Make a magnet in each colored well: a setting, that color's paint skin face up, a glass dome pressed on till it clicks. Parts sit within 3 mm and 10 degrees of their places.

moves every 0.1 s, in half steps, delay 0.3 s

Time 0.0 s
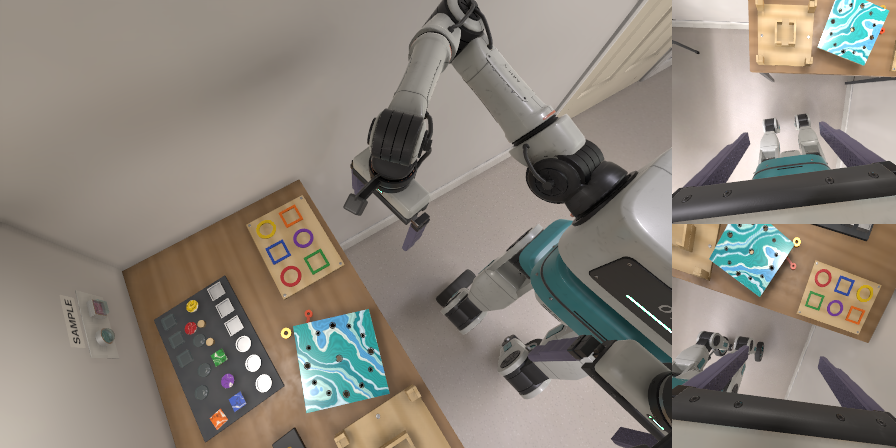C566 R514656317500600500436500577128e544603384 L578642241500600500436500577128e621593182

hold
B504500494
B513500480
B525499463
R497502500 B536498449
B541498441
R499502501 B540498441
L500500503 B534498449
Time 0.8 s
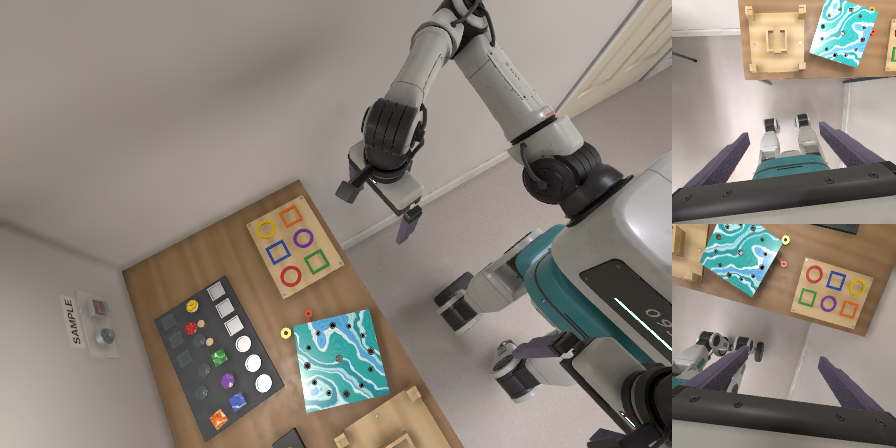C566 R510655323500600500444500583128e546604387 L566641241500600500444500583128e603593178

B525499463
B512500482
L504498499 B503500493
R504498499 L506498497 B501500492
B503500484
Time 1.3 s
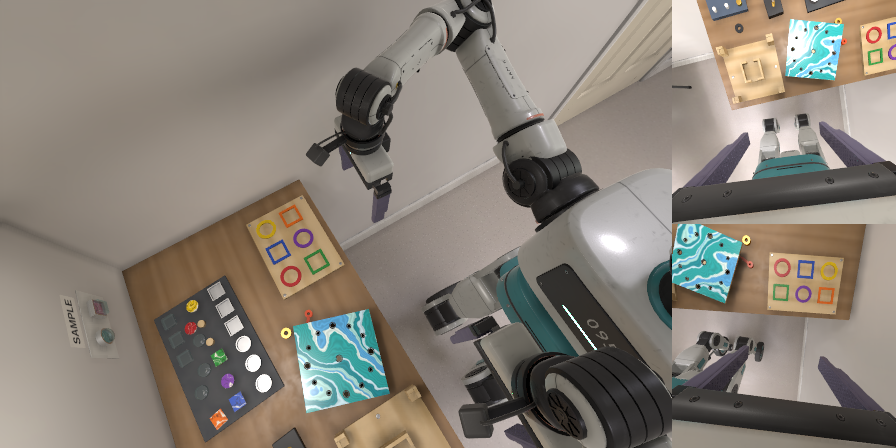C566 R503656335500600500459500591128e550604392 L545642244500600500458500591128e572593176

B506500475
R499500501 L499500501 B509500466
B512499458
L499500501 B513499451
B515499444
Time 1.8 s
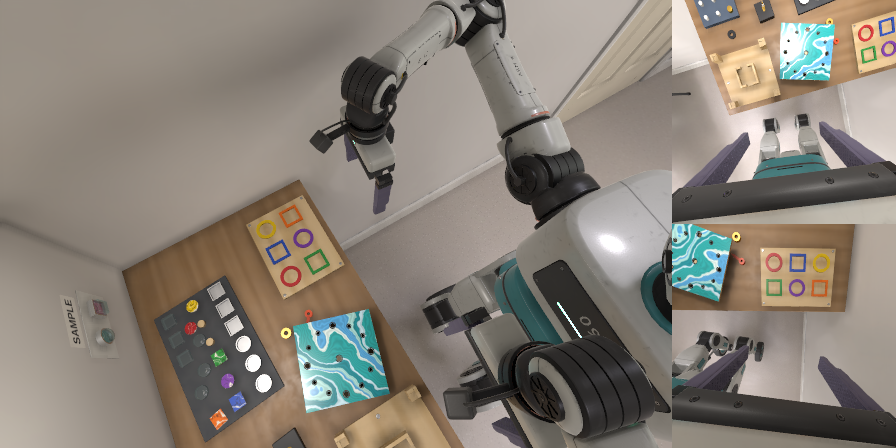C566 R507656342500600500465500594128e557604395 L542641248500600500465500594128e563593179

R501500501 B516500439
B517499434
B518499429
R501500501 B520499425
B521499422
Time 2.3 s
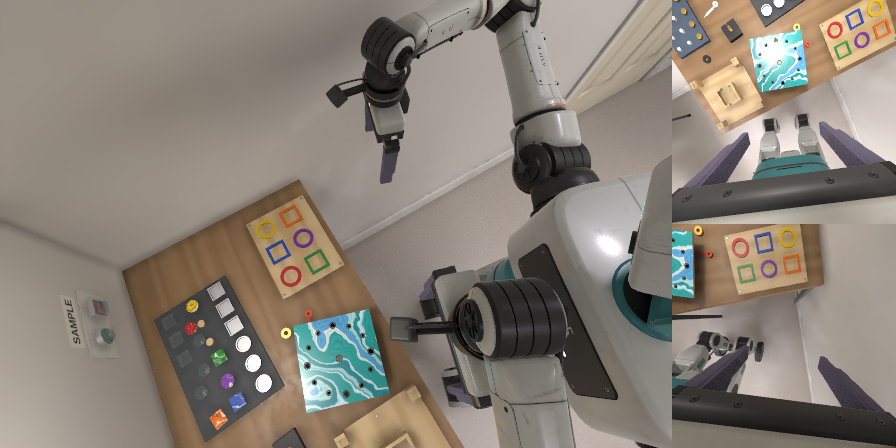C566 R516656362500600500487500599128e577604403 L530641263500600500486500599128e535593190

L500500500 B521498420
B521498419
B521498419
B521498419
B521498420
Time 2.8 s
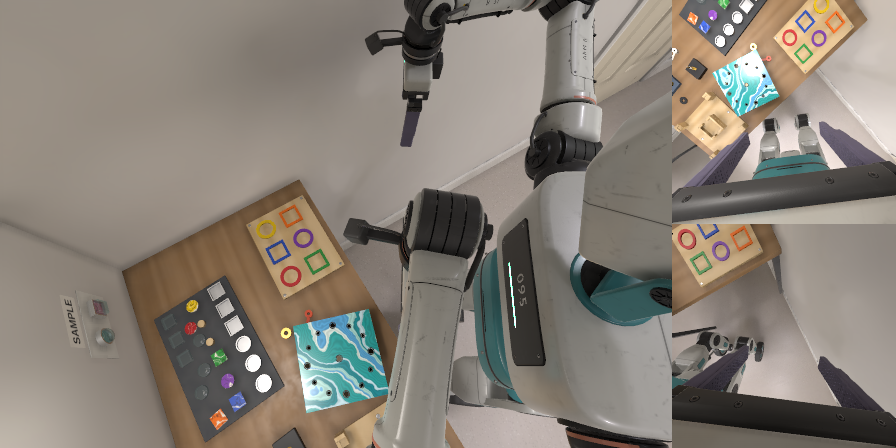C566 R536656384500600500517500599128e606604406 L519641286500600500516500599128e503593215

B520499422
B519499426
B518499430
B517499434
B516499439
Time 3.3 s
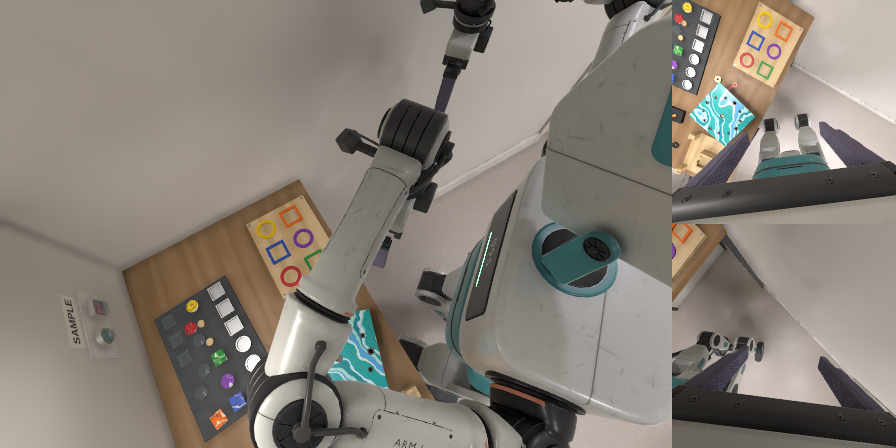C566 R561656400500600500545500589128e635604400 L516641311500600500545500589128e480593248

R500500500 B514499446
B512499453
B510500460
B509500467
R499500499 L499500499 B507500475
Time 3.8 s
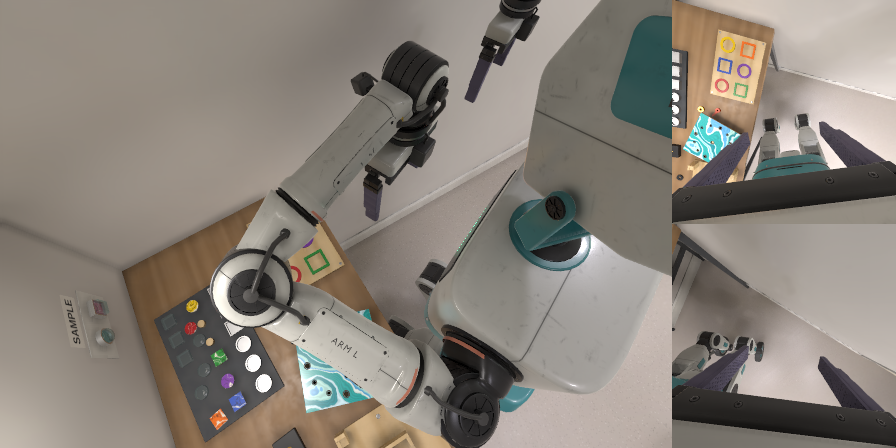C566 R582656407500600500564500577128e654604390 L519642330500600500564500577128e469593277

B504500483
R497500500 L499500499 B502500492
hold
R500500500
hold
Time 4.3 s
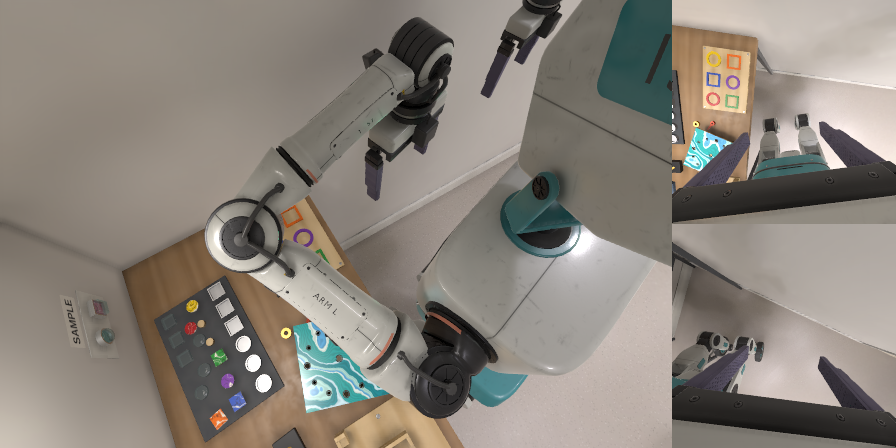C566 R591656408500600500570500571128e660603385 L521641337500600500570500571128e467593288

hold
hold
L496502499500500500460
L472510486500502500460e483494469
L446520472500504500460e466498443
L426528460500504500460e453520434
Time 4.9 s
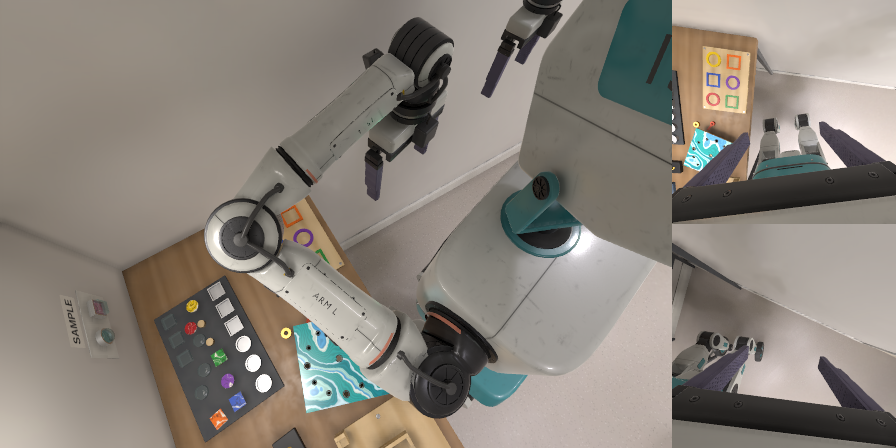C566 R590656408500600500570500571128e660604385 L521642337500600500570500571128e467593287

L415534455500504500460e449536427
L409536452500504500466
L409536452499506501500
L409536452499506501500
L411538453499504501500
